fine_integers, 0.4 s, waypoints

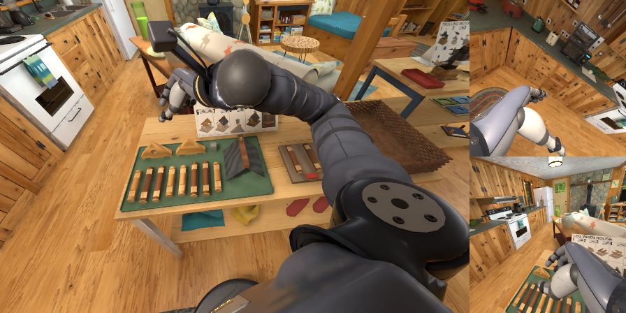R 491 -140 401, 41 58 -70, 89 -41 18, 18, tips 15 23 124, 15 70 125, 6 44 74, -10 40 66, -21 39 60. L 485 384 507, 89 -7 -45, 6 -96 28, 96, tips 15 12 123, 21 -106 124, 4 -106 125, -13 -107 122, -28 -104 102. Base. Head -36 48. Camera 134 -76 622, 53 -37 -76, -58 -81 -1
49103,-13955,40088,-22042,-15248,-10530,1848,1469,2326,12409,1506,6995,12541,619,4354,7409,-977,4014,6618,-2144,3864,5963,48478,38356,50684,24939,2967,15193,9600,1505,1200,12308,2109,-10567,12423,398,-10621,12530,-1253,-10690,12154,-2813,-10439,10221,0,0,0,-6228,8390

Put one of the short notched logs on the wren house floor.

49827,-15379,34993,-21539,-20760,-8704,1885,1442,2301,12415,1479,7033,12543,613,4353,7398,-979,4019,6634,-2064,3947,5956,48476,38375,50679,24927,2977,15203,9600,1505,1200,12308,2109,-10567,12423,398,-10621,12530,-1253,-10690,12154,-2813,-10439,10221,22,-1,-4,-6228,8389
